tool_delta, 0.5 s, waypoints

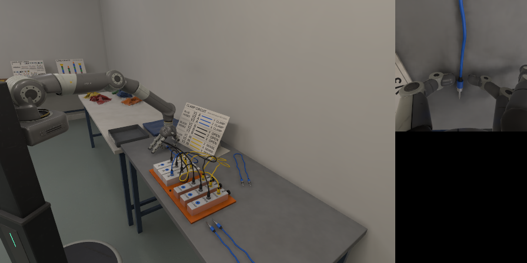R -185 750 1382, -2 100 -1, -85 -3 -52, 24, tips 0 -24 158, 30 125 157, 0 23 160, -30 125 157. Base. Camera 1619, 1 41 91, 100 -3 0

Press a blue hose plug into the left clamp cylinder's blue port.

R500500501500500500486t500506500i500500501m500492500r500500500 B500500500
